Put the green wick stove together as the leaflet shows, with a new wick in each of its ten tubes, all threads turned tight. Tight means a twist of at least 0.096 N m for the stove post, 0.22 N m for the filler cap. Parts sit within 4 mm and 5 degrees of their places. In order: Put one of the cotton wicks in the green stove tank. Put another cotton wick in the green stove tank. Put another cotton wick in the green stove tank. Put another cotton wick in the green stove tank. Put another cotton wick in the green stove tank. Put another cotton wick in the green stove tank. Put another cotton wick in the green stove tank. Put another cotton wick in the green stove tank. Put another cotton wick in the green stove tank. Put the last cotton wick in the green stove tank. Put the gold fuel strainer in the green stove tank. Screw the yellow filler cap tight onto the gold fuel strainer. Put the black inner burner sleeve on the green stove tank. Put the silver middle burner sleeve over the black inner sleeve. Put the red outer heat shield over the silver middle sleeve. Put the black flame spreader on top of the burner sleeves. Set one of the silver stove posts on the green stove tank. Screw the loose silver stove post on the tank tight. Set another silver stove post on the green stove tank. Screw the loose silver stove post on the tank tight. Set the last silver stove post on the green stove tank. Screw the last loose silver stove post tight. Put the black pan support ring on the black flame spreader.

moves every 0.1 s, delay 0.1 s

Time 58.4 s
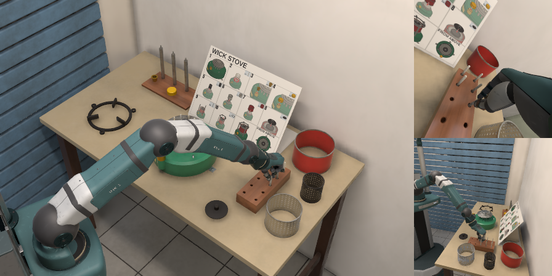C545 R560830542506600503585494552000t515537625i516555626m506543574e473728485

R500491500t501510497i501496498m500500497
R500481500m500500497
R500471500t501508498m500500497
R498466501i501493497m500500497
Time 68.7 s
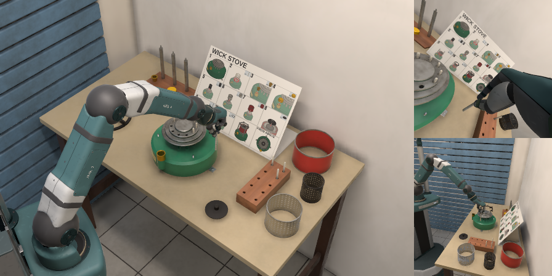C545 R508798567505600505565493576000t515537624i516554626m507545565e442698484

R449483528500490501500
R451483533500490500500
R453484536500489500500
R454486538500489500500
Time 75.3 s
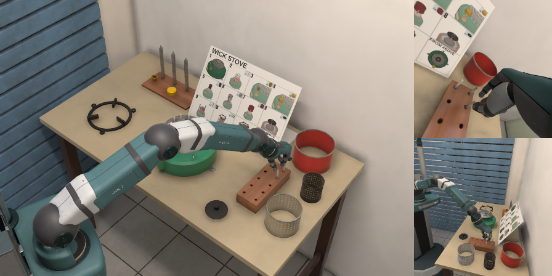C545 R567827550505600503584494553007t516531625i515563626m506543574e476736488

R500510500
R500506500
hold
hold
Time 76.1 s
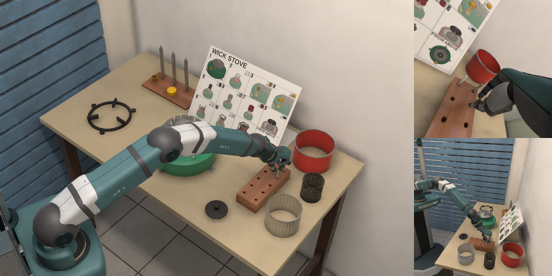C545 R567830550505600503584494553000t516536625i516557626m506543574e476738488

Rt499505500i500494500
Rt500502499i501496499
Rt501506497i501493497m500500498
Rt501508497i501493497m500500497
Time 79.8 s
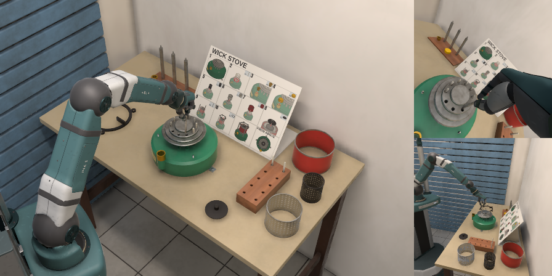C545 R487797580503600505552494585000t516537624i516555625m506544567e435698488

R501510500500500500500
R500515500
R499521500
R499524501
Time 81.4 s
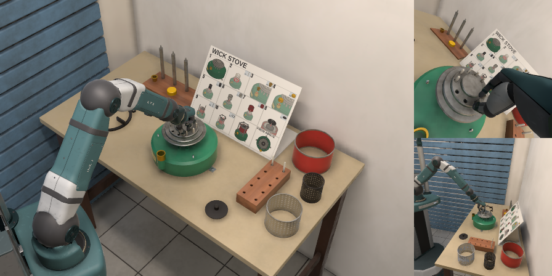C545 R486813581503600505552494585007t516531624i515562625m506544570e438704495

R501485500m500500502
R503484499m500500502
R508488498
R520495497500503500500m500500502
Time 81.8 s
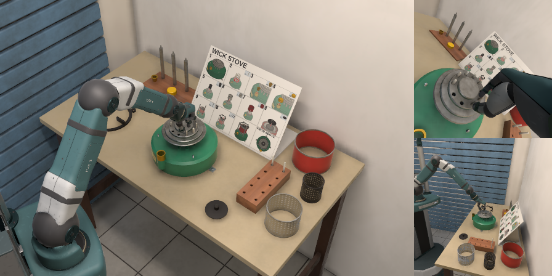C545 R487808581503600505552494585007t516531624i515563626m507544572e438702493

R532501494500505500500
R544506491500507500500m500499501
R551508490500508500500m500499501
R554510489500509500500
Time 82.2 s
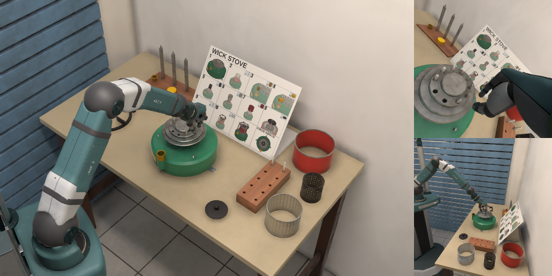C545 R501808578504600505559494581007t516531624i515563626m507544574e445706493

R554511489500508500500
R555511489500508499500
R555511488500508499500
R555512488501508499500
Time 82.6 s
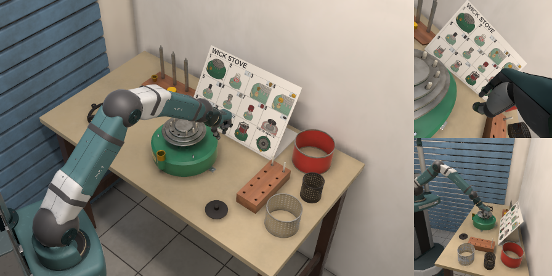C545 R523813574504600504568494573007t516531624i515563626m507543574e455715494

R554512488501507499500
R554512489500507499500
R554512489500507500500
R551511489500506500500
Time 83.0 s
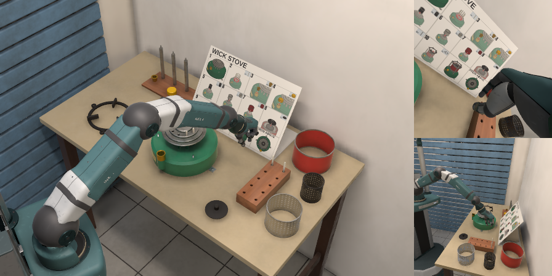C545 R545818570504600504575494566007t516531624i515563626m507543574e466728494

R546510490500505499500
R535507492501504499500
R524505495501503499500
R512502497
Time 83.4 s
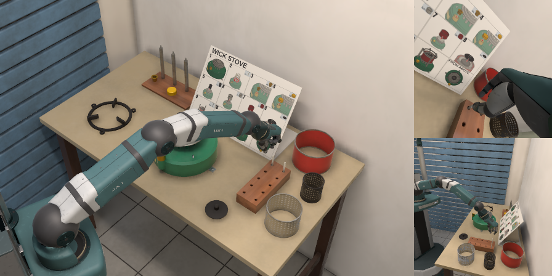C545 R562822566504600503580494560007t516531624i515563626m507543574e473741494

hold
hold
hold
hold
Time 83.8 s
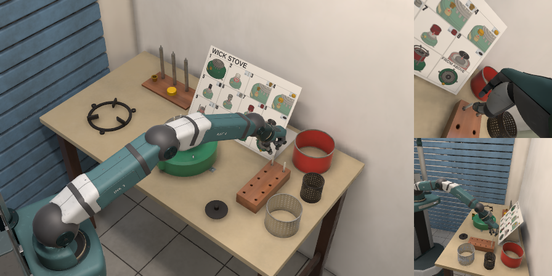C545 R564822566505600504580494560007t516531624i515563626m507543574e474742494

R500505500
R500511500
R500516500
R500516500
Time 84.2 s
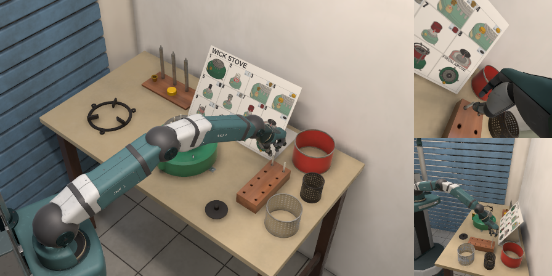C545 R564826566505600504580494560007t516531624i515563626m507543574e474744494

R500513500
R500511500
hold
hold
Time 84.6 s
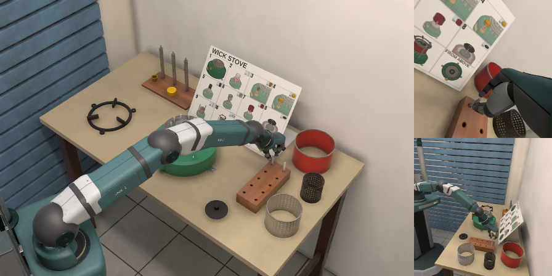C545 R564830566505600504580494560007t516531624i515563626m507543574e475747495

hold
Rt499504500i500494500
hold
Rt500504500i501494500
Rt500504500i501494500
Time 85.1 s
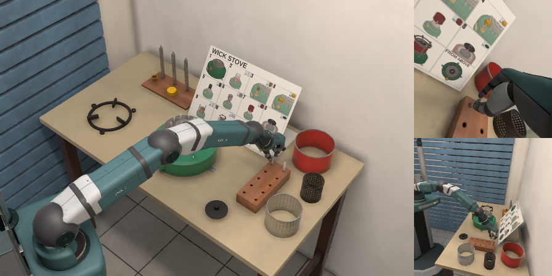C545 R564830566505600504580494560001t515534624i516557626m507543574e475747495

Rt500504500i501494500
Rt500504500i501494499
Rt500502499i500496498
Rt501506498i501493497m500500498
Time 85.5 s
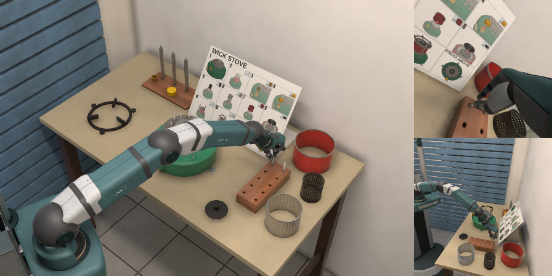C545 R564830566505600504580494560000t515536625i516554626m507543574e475747495

Rt501507497i501493497m500500497
Rt501508498m500500497
R500495500i501493498m500500497
R500486500m500500497
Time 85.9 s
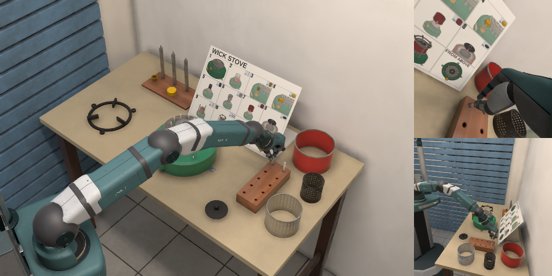C545 R564830566505600504580494560000t515536624i516553625m507543571e475746495

R500475500m500500497
R500468499
R493467501500499500500m500500497
R481469504500498500500
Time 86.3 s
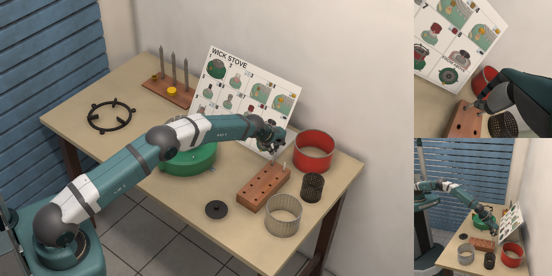C545 R564820566505600504580493560000t515536624i516554626m507543568e473739493

R467471508500496500500
R455474510499495501500m500500497
R448477511499494501500
R445479512500493501500
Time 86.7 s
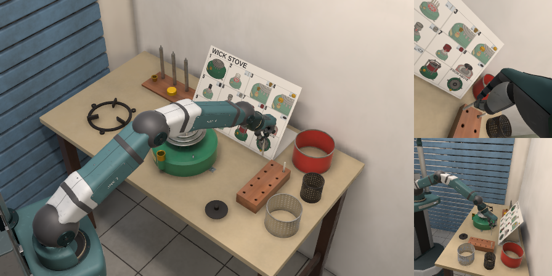C545 R549808569505600504576494564000t515536624i516554626m507544565e463722493

R445481512500493500500m500501499
R445483513500492500500
R444483513499492501500
R443483514499492501500
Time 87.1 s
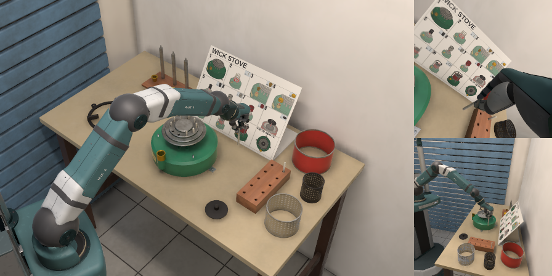C545 R524800574505600505568493573000t515536624i516554626m507545563e451709491

R443483514499492501500
R443484514500491501500
R443483514500491500500
R443483513500491500500
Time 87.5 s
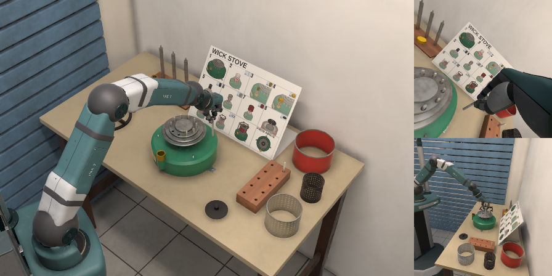C545 R502793579504600505558493581000t515536624i516554626m507545563e440700488

R443484513499491501500
R444487513499491501500
R452496512500492501500
R464508510500494500500
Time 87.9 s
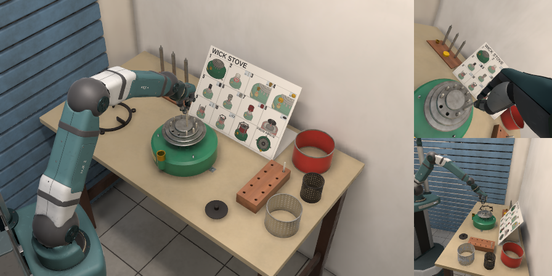C545 R480788584503600506548493588000t515536624i516554626m507545563e431695486

R477518506500496500500
R489521504
R496516501
R499508500
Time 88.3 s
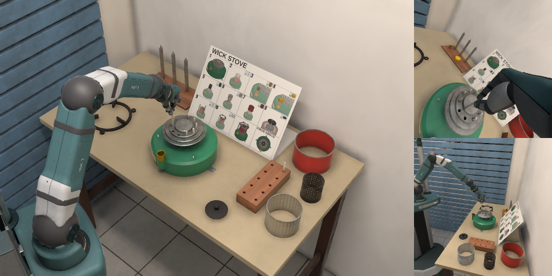C545 R474795586503600506544494589000t515536624i516554626m507545563e430697489

R499502500500500500500
hold
hold
hold
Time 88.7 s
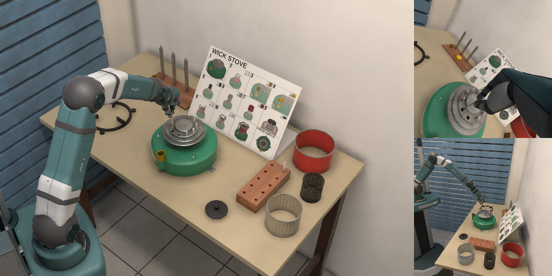C545 R474796586503600506544494589000t515536624i516554626m507545563e430697489

R500503500
R500506500
R500509500
R500511500
R500516500
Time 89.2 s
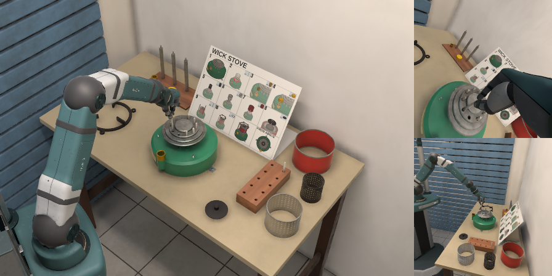C545 R474798586503600506544494589000t515536624i516554626m507545563e431698491

R500520500
R500524500
R500525500
R499521500
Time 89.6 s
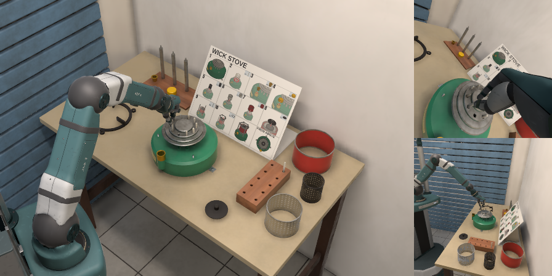C545 R474807586503600506544494589000t515536624i516554626m507545563e433702495

R500516500500500500500t501505498i501495498
R500509499t500502499i500498499
Rt500499500i500501500
Rt500497500i500503500
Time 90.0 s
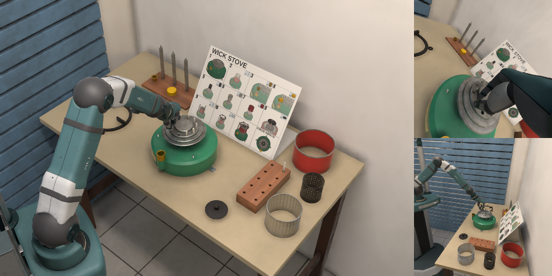C545 R474813586503600505544494589000t515536624i516554626m507545563e434703497

Rt500495500i499505500
Rt500492500i499510499m500500502
Rt500496500i499507500m500499507
Rt500499500
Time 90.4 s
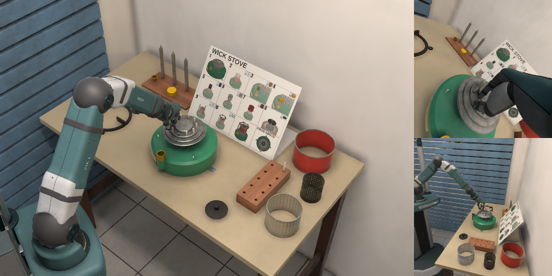C545 R474813586503600506544494589007t515530624i516561625m507544565e434703497

R500498500t500502500m500500503
R500491500m500500502
R501483500i500499500m499500502
R505477498500501500500
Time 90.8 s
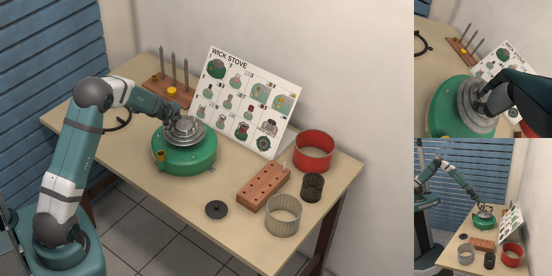C545 R474810586503600506544494589008t515531624i515564626m507544570e433702495

R512477496500502500500m500500502
R526485493500505500500m500500502
R539496489500507500500m500500502
R549505487500509500500m500500502
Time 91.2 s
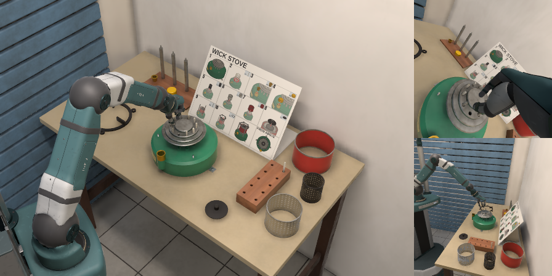C545 R481803584503600506549494587007t515531624i515563626m506543573e435700492

R552509485500509500500
R553511485500509500500
R553511484500509500500
R553511484500509500500
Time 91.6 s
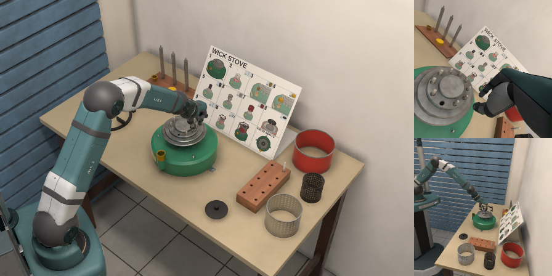C545 R502807578503600505560494580007t515531624i515563626m506543574e445706493

R553511484500508499500
R553511484500508499500
R554511484500508499500
R553510484500508499500
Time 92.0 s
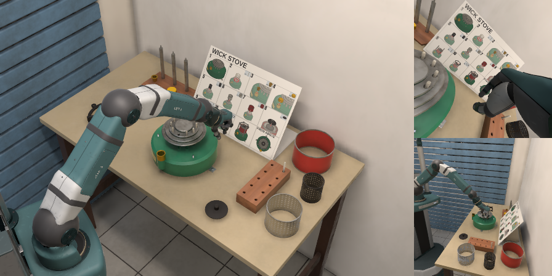C545 R526812571504600504570494571007t515531624i515563626m506543574e455713493

R553511484500508500500
R553510484500507499500
R553511484500507499500
R553511484501507499500
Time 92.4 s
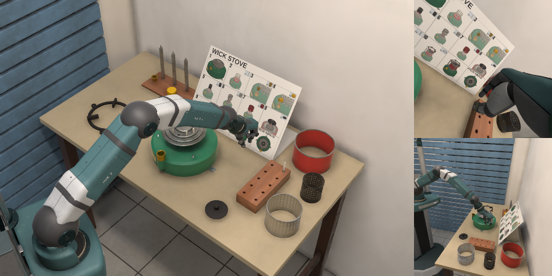C545 R548816565504600503577495564007t515531624i515563626m506543574e465724492

R552511485501507499500
R549510486500506499500
R544509487500505500500
R534507489500504499500
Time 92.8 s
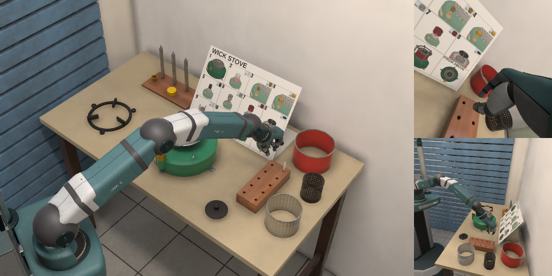C545 R566820560504600503582495557007t515531624i515563626m506543574e475740491

R523504493501503499500
R511501496
hold
hold
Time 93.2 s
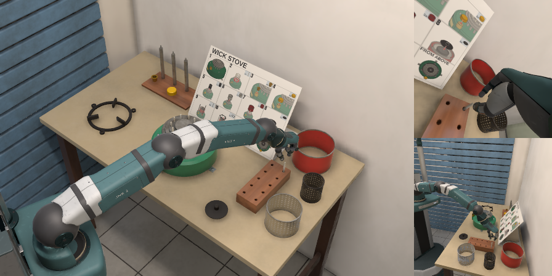C545 R574822558505600503584494554007t515531624i515563626m506543574e478747490

R500500500
hold
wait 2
R500506500
R500512500
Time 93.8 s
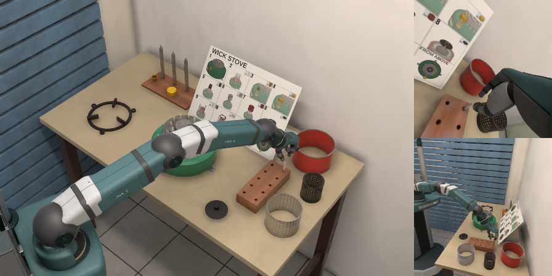C545 R574822558505600504584494554007t515531624i515563626m506543574e478747490

R500516500
R500516500
R500514500
R500511500
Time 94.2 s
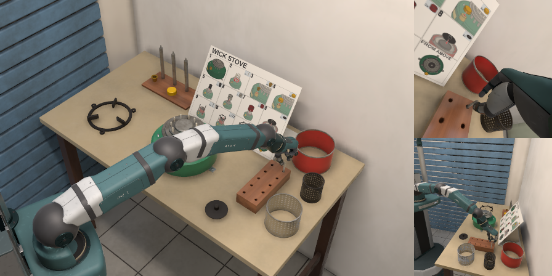C545 R574829558505600504584494554007t515531624i515563626m506543574e478751491

R500506500
R500502500
hold
Rt500505500i500494500
hold
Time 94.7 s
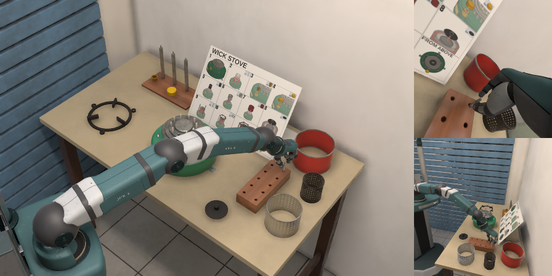C545 R574830558505600504584494554006t515532624i515562626m506543574e479752491

Ri501494500
Rt500504500i501493500
Rt500504500i501494500
Rt500504500i501494499
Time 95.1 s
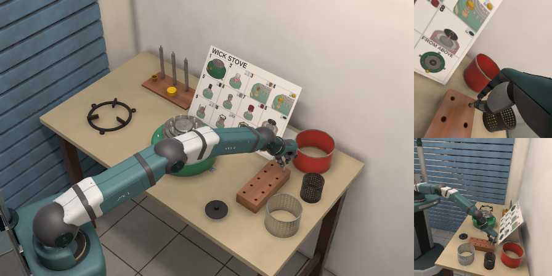C545 R574830558505600504584494554000t515536625i516555627m506543574e479752491

Rt501503499i501495498
Rt501507497i501491497m500500497
R500495499t501508497i501492497
R500485499t501509497i501491497m500500497
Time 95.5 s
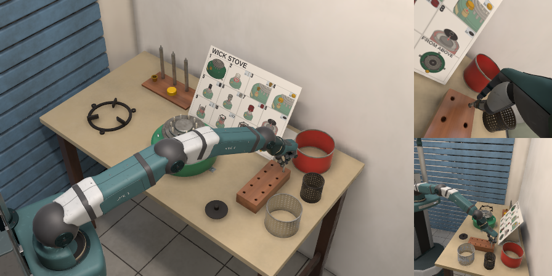C545 R574830558505600504584494554000t515536624i516554626m506543572e478751491

R500473500m500500497
R498463500
R490457503500499500500m500500497
R476458506499497500500
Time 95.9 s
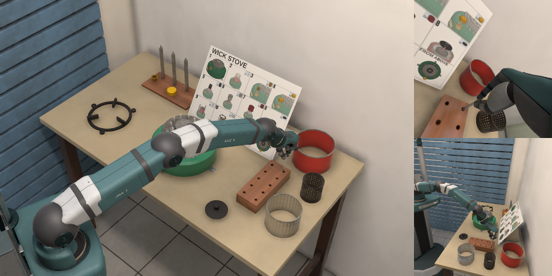C545 R572816558506600504583493555000t515537624i516554626m506543569e476741490

R462464509499495500500m500500497
R453470512500494501500
R448476513500494501500m500500497
R445481514500493501500
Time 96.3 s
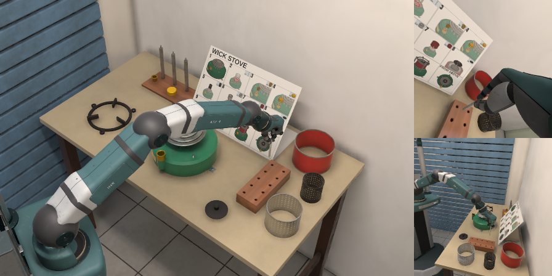C545 R552802563506600504578493562000t515537624i516553626m506544565e466721489

R444484514500493501500
R443486514500493501500m500501499
R443487515499492501500
R443487515499491501500
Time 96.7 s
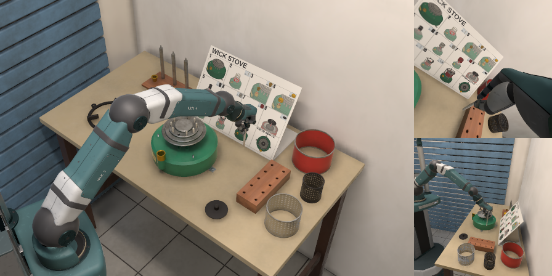C545 R532797568505600505572493569000t515537624i516553626m506544564e453708488

R443487516500491501500
R443487516500491501500
R442488516500491501500
R442489516500491501500
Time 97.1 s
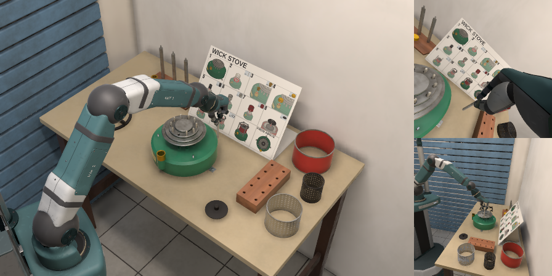C545 R506791574504600505562493578000t515537624i516553626m506544564e442700486

R442491515500490501500
R442493515500490501500
R448499514500491501500
R459508511500493501500
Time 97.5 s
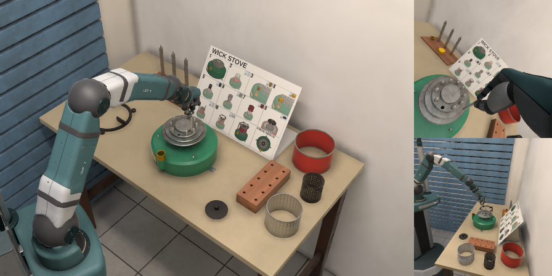C545 R485789580504600506551493586000t515537624i516553626m506544564e433695484

R473515508500495500500
R487518504
R495515502
R499507501500500501500
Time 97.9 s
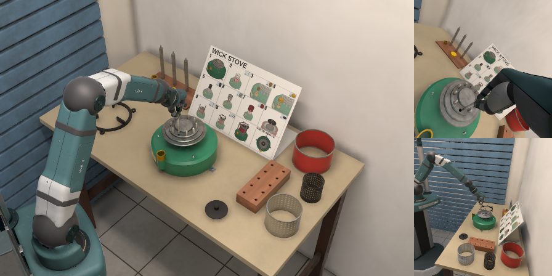C545 R480795581503600506548493587000t515537624i516553626m506544564e432696487

hold
R500500500
hold
hold
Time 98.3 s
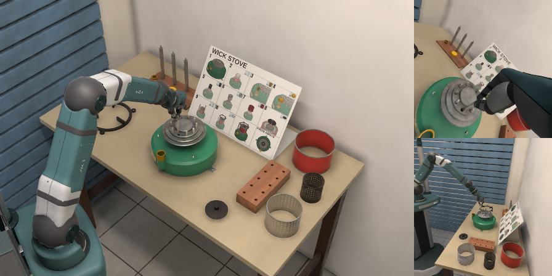C545 R480796581503600505548494587000t515537624i516553626m506544564e432696487

hold
R500503500
R500506501
R500509501
R500511501
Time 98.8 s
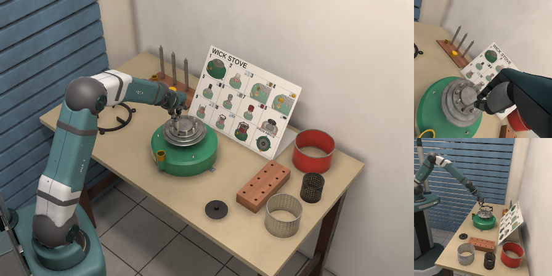C545 R480797582503600505548494587000t515537624i516553626m506544564e432697488

R500516499
R500520499
R500524499
R500525499
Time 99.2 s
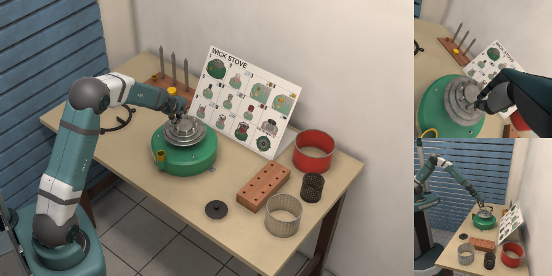C545 R480804582503600505548494587000t515537624i516553626m506544564e434700492

R499521499
R499516499t501506498i501494498
R500508499t500502499i500498499
R500503499t500499500i500501500
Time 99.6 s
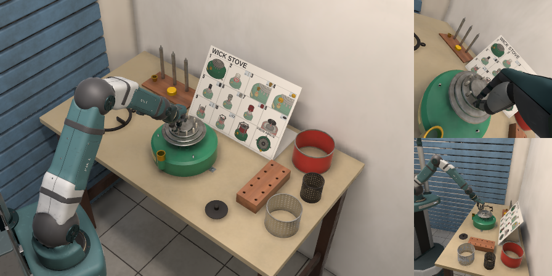C545 R479812581503600505548494587000t515536624i516554626m506544564e436702494

Rt500497500i500503500
R500500500t500495500i499505500
Rt500493500i499510499m500501503
Rt500497500i499508499m500500504
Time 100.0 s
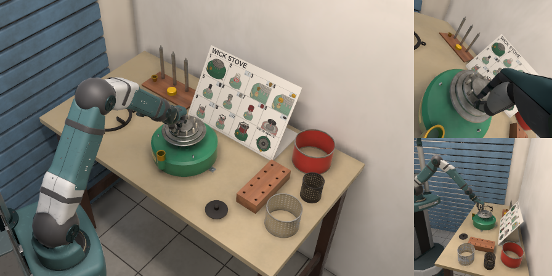C545 R479813581503600505548494587003t515533624i516557626m507545564e436702494

Ri499504500
R500498500m500497505
R500492500i500499500m500498505
R500485500
